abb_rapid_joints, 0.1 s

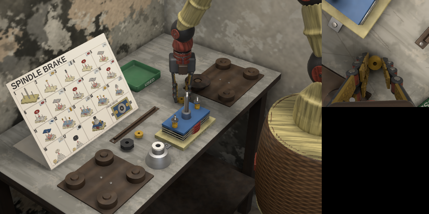R joints 30 23 39 90 0 28 -135, 495 -272 23, 0 0 -100, 97 26 0, 27. Torso joints 263. Base. Camera 223 1225 1072, 19 -79 -58, -97 -22 -1
MoveAbsJ [30.3,22.7,39.4,89.8,-0.3,27.8,-135.1], vmax, fine, tool0;
g_MoveTo 26.9;
Set_torso [262.8];
Set_base [0.0,0.0,0.0];

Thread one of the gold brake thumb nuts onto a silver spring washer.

MoveAbsJ [30.4,22.4,39.4,90.0,-0.3,28.0,-135.1], vmax, fine, tool0;
g_MoveTo 17.2;
